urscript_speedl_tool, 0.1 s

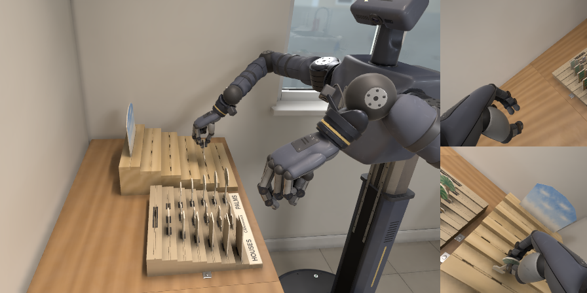R -33 584 1182, 0 100 0, -99 0 -16, 0, tips 15 39 124, 24 52 125, 6 53 124, -9 40 60, -21 39 54. L 133 346 496, 0 100 0, 99 0 15, 19, tips 15 -30 124, 24 -64 125, 7 -64 125, -10 -40 66, -21 -39 60. Base. Camera 1549, 2 45 89, 100 -6 0

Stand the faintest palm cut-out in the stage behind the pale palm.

speedl(in_tool([0.191, 0.110, -0.103, 0.00, 0.00, 0.00]), a=5) # right
rq_move(254) # right
set_thumb([0.000, 0.000, 0.000]) # right
set_index([0.000, 0.000, 0.000]) # right
set_middle([0.000, 0.000, 0.000]) # right
set_ring([0.000, 0.000, 0.000]) # right
set_little([0.000, 0.000, 0.000]) # right
speedl(in_tool([0.000, 0.000, 0.000, 0.00, 0.00, 0.00]), a=5) # left
rq_move(203) # left
set_thumb([0.000, 0.000, 0.000]) # left
set_index([0.000, 0.000, 0.000]) # left
set_middle([0.000, 0.000, 0.000]) # left
set_ring([0.000, 0.000, 0.000]) # left
set_little([0.000, 0.000, 0.000]) # left
set_base([0.000, 0.000, 0.00])
